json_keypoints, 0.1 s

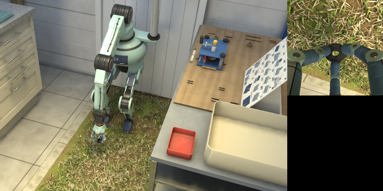R 361 0 159, -1 0 -100, 100 -1 -1, 25, tips 0 -18 146, 19 10 146, -20 12 146. Base. Camera 1854 631 1755, -79 -18 -59, -28 96 8
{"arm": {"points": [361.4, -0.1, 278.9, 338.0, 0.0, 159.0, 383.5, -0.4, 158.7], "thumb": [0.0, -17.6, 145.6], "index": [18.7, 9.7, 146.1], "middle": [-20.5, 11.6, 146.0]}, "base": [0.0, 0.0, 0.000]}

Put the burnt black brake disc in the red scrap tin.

{"arm": {"points": [362.4, -0.2, 299.9, 346.3, -0.2, 179.9, 377.2, -0.4, 179.8], "thumb": [0.0, -6.6, 140.6], "index": [2.6, 1.8, 138.1], "middle": [-4.6, 2.6, 138.0]}, "base": [0.1, 0.1, 0.000]}
